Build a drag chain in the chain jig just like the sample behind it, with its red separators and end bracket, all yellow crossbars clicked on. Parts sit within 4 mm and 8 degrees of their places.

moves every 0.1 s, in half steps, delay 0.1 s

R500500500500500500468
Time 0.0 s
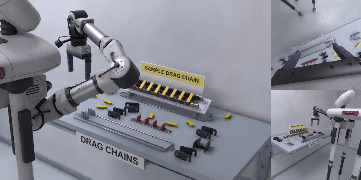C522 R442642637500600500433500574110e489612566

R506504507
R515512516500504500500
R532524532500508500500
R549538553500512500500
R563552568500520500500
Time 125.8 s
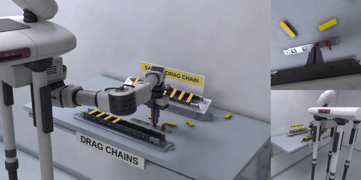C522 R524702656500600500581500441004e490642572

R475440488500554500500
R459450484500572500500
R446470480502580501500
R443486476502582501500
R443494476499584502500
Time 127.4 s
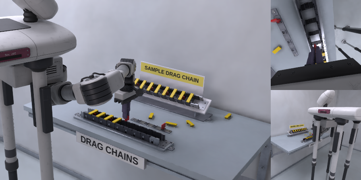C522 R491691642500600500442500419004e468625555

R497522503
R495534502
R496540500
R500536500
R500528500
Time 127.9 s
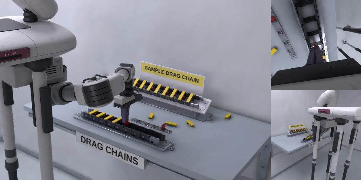C522 R490697642500600500442500418004e469627555

R500520500
R500514500
hold
R500506500
hold
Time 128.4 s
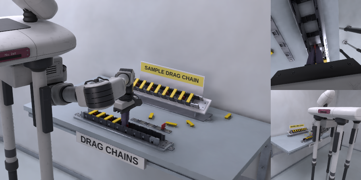C522 R490702643500600500442500418004e470629555

hold
R500504500
R500500500500502500510
hold
R500500500500500500500
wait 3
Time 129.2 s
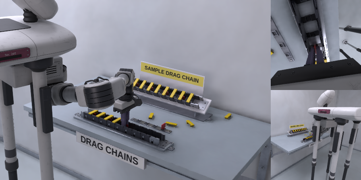C522 R490702643500600500442500419013e470629555

R500498500
R500486500
R504472502500496500500
R523464504500478500500
R543462506500456500516
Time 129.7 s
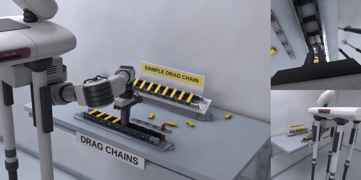C522 R491698643500600500445500417014e470627555

R563476511500434500500
R575490514500420500500
R577502513498414499500
R574504512498410499500
R572506511500410500500e537540525
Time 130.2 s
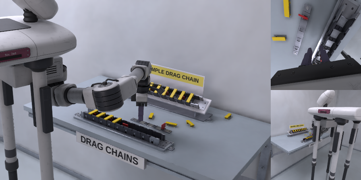C522 R509694646500600500509500400030e477632560

R574506512500412500500
R577508513501416498500
R577506513501422498500
R563504511499444497500
R542502508499468497500
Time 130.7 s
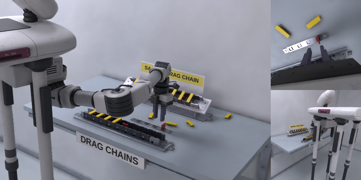C522 R529695649499600500576501435030e487641568

R521502503501486498500
hold
hold
hold
R498516499500502500500
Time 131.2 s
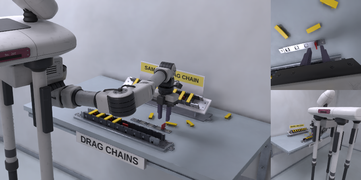C522 R533696650500600500582500442030e489642571

R499532497
R499540497
R500536500500500500470
R499522502
R500508500
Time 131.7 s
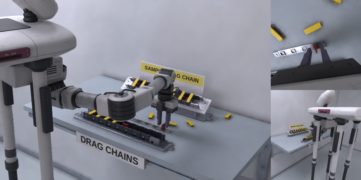C522 R533704650500600500581500442030e489645570

hold
hold
hold
R500498500
R500486500
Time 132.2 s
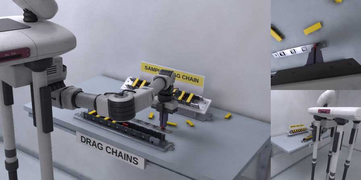C522 R533704650500600500581500442004e489646570

R498472499500506500500
R490456493500528500500
R481444485500554500500
R470452475500572500500
R462470467499580502500
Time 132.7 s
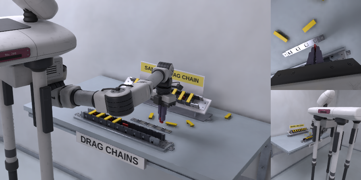C522 R530694647501600500562500421004e487640568

R459484464499582502500
R459492464500582500500
R457498465500582500500e458486461
R455500464502582501500
R455500460501582503500
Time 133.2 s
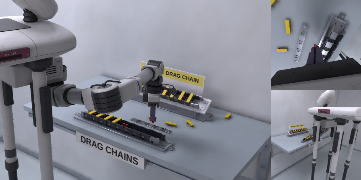C522 R519691638501600500490500401004e477634559

R453500459499576502500
R459500468500554500500
R473500477500532500500
R488500488
R497500497499504502500
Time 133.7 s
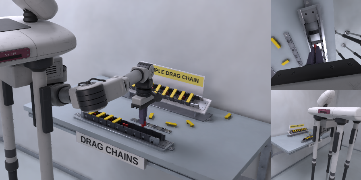C522 R509691629500600500442500418004e464629551

hold
hold
R499510502
R499522502
R499534502
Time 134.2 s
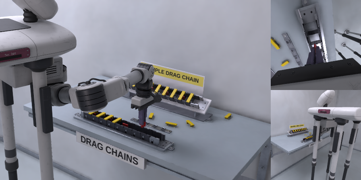C522 R509692629500600500442500419004e464629550

R500542500501498498500
R502536501
R500528500500500500500
R500520500
R500514500
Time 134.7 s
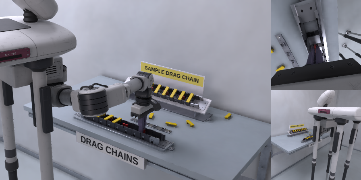C522 R509701629500600500442500418004e465633550

R500506500
R500504500
hold
hold
R500500500
hold
hold
hold
R500500500500500500510
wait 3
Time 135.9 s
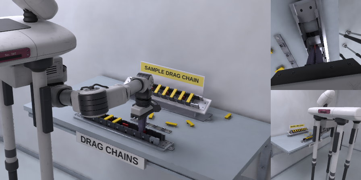C522 R509702629500600500442500418009e466633550

R500496500
R500484500
R502470510500492500500
R507460532500470500500
R514462557500448500524
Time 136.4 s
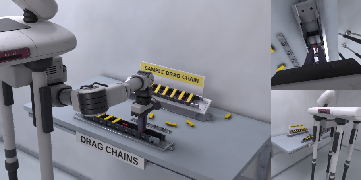C522 R509698630500600500444500417014e466632551

R519476574500428500500
R521490584500414500500
R519498583500408500500
R517500578500408500500
R519500574500410500500
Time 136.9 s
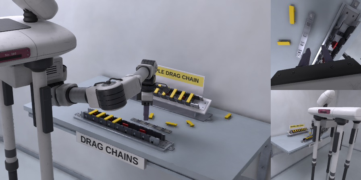C522 R514693650500600500509500400038e482633564

R518500576501410498500
R517500578501408498500
R520502582500410500500
R520508586500416500500
R517516578500430500500
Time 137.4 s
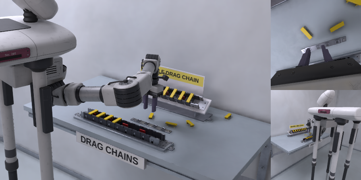C522 R518693671500600500581500441038e495638583

R512520551501454498500
R506520525501476498500
R503510508503490499500
hold
R500500500500500500500
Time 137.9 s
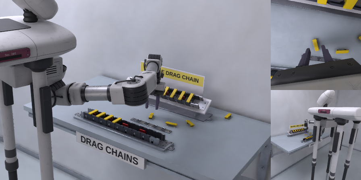C522 R521697683500600500597500477038e500641594

hold
hold
R497508497
R496518494
R496532494e501520494
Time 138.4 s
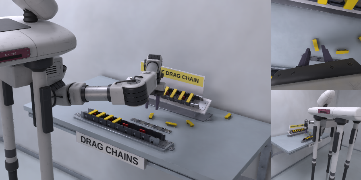C522 R521698683500600500597500477038e500642594

R499540497e501528492
R501536498
R500526500500500500469
hold
hold
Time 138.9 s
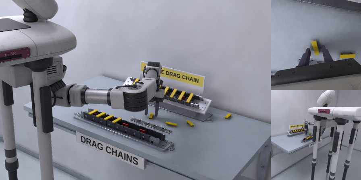C522 R521706682500600500597500477038e501647593

R500500500
hold
hold
hold
hold
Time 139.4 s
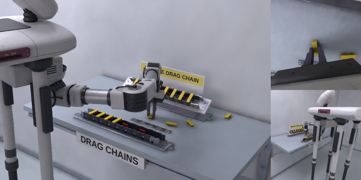C522 R520707682500600500597500477015e501647593

R500498500
R500484500
R497466497500502500500
R487444485500506500500
R475430469500512500500
R452444436500522500500
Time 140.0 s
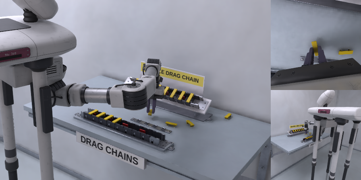C522 R519700681500600500597500475015e500643592

R431468409499528502500
R419488397499530502500
R417496397499532502500
R421500403499528502500
R432502412499522502500
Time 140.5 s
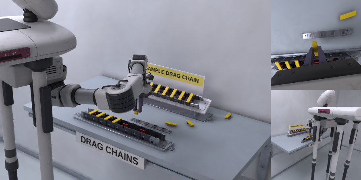C522 R502691658501600501587500452015e486638568

R450502436499514502500e444510444
R469502462499508502500
R486502483
hold
hold
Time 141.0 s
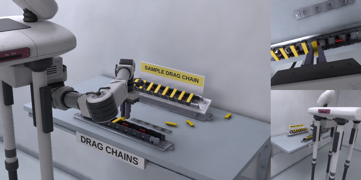C522 R490691643500600500581500441015e473639554

hold
R499512497
R500522496500498500500
R500528496
R502528496
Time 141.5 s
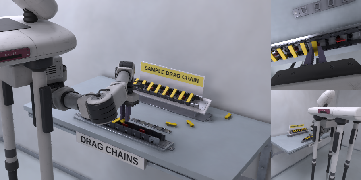C522 R490694642500600500582500442015e472640553

R501524498
R500516500
R500514500
R500516500
R500516500
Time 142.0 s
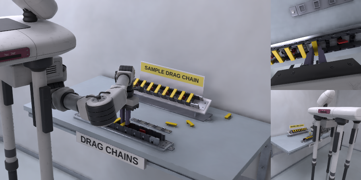C522 R490698642500600500582500442015e472642553

hold
hold
R500508500
R500502500499500502513
R500500500
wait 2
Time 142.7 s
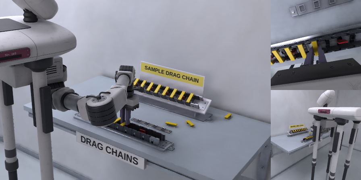C522 R490698642500600500582500442015e472642553

hold
hold
R500498500
R500488500500502500500
R505476502500506500510
R532468512500520500500
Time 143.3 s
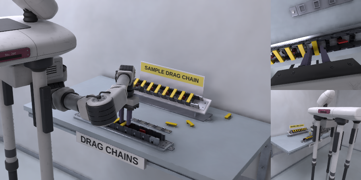C522 R490697642500600500581500442028e472642553

R563468522500538500500
R589478532500558500500
R603490538500574500500
R607498540500584500500
R605500539499586497500
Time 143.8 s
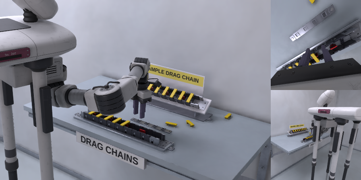C522 R508691648499600500550501414038e480635562

R605500539499586497500e544488564
R605502539501582498500e543498566
R598514536501570498500e540506562
R583526529501556498500
R553530520501536498500
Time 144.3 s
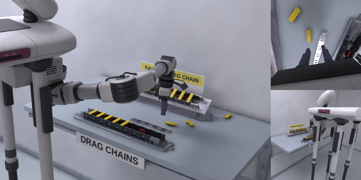C522 R536692659499600500477500403038e492632580

R524528509501518498500
R508518501
R502506501499502497500
R500502500
R500500500500500500500
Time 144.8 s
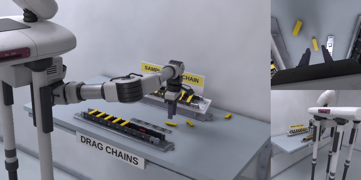C522 R543697662500600500460500408038e495635585

R500502500
R499508502
R498518505
R498532505
R499540502500502500500
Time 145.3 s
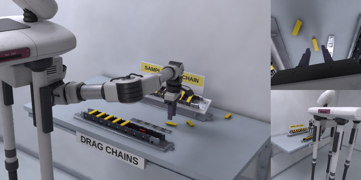C522 R543699662500600500460500408038e495636585

R502536501
R502524501500500500469
R500512500
hold
hold
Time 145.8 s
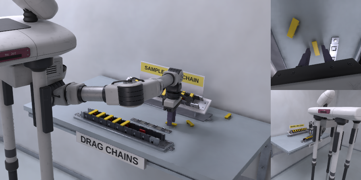C522 R543707663500600500460500409038e496639585

hold
hold
R500498500
R500486500
R498472499500498500500
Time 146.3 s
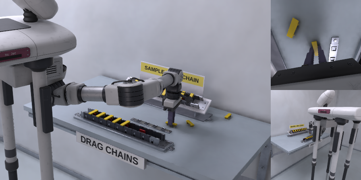C522 R543706663500600500460500409015e496639585

R491450491500482500500
R480434480500462500500
R459442459500442500500
R439462441500426500500
R432482432499418502500
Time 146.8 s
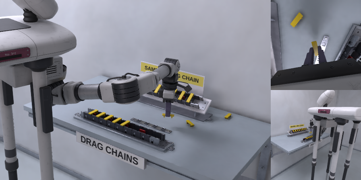C522 R537693656500600500492500400015e492633579

R430494431499416502500
R430502431499416502500e446524425
R428502430499418502500
R430502431499426502500
R436502438499440502500
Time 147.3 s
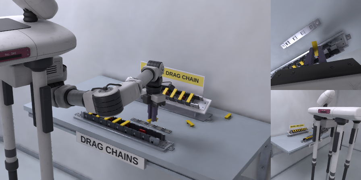C522 R518691637500600500564500423015e477637559

R453502454499462502500
R471500472499480502500
R486502487499490502500
R495502496
hold
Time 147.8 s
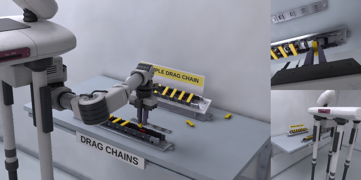C522 R509691628500600500582500442015e466639549

hold
R499512502
R501522503
R501528503
R502526501501500498500
R500522500
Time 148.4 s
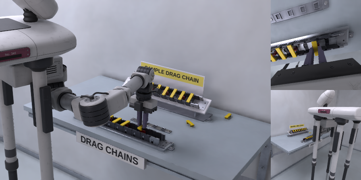C522 R509695629499600500582500442015e467641549

R500518500
R500514500
R500516500
R500516500
hold
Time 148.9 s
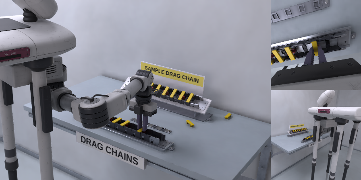C522 R509698629501600500582500442015e467643548

hold
R500508500
R500502500499500502513
R500500500
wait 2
R500496500
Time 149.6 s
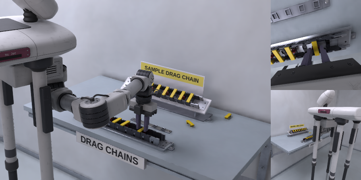C522 R509698629500600500582500442028e467643548

R502484501500498500500
R508472506500496500510
R536466523500486500500
R568470544500472500500
R594482560500458500500
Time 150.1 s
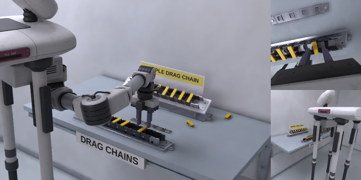C522 R512693631500600500584500446038e470640551

R607494569500446500500
R615498572500440500500
R616500573501436498500
R616502573501436498500
R615504572499440497500
